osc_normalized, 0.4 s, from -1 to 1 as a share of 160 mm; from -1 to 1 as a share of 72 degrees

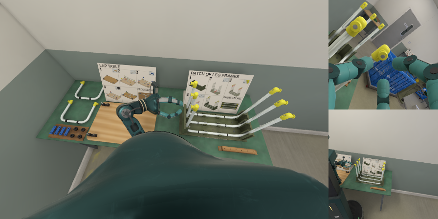R 339 -132 348, -30 -95 3, -89 29 34, 31, tips 0 -25 152, 20 12 153, -20 12 152. Base. Camera 95 -13 779, 48 -10 -87, -20 -98 0

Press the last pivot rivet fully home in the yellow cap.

[-0.100, 0.194, -0.001, 0.000, 0.000, 0.000, 0.28, 0.000, -0.029, 0.000, 0.026, 0.015, 0.000, -0.028, 0.016, -0.001, 0.000, 0.000, 0.000]
